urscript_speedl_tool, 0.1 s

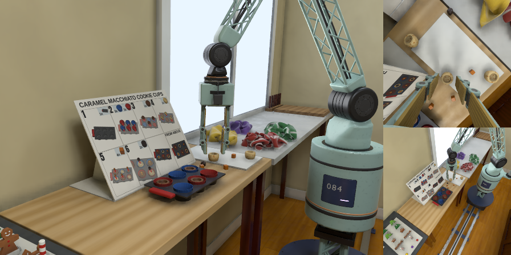R 92 336 1194, 1 100 0, 100 -1 7, 55. Base. Camera 397, 0 21 98, 100 -2 0

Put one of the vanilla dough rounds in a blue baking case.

speedl(in_tool([0.004, 0.002, 0.019, 0.00, 0.00, 0.00]), a=5)
rq_move(176)
set_base([0.000, 0.000, 0.00])
